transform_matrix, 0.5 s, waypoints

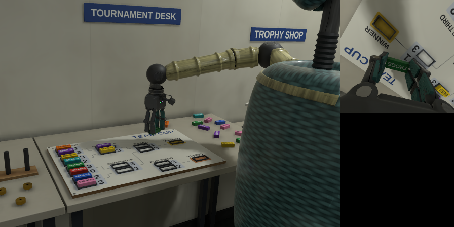R 766 -121 70, 0 0 -100, -25 97 0, 55. Base. Camera -266 729 545, 71 -64 -29, -66 -75 5
matrix: -0.969 -0.248 0.004 0.766 -0.248 0.969 -0.003 -0.121 -0.003 -0.004 -1.000 0.070; gripper: 0.055
base: 0.000 0.000 0.000

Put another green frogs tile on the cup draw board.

matrix: -0.997 0.074 0.003 0.686 0.074 0.997 0.003 0.058 -0.003 0.003 -1.000 0.068; gripper: 0.044
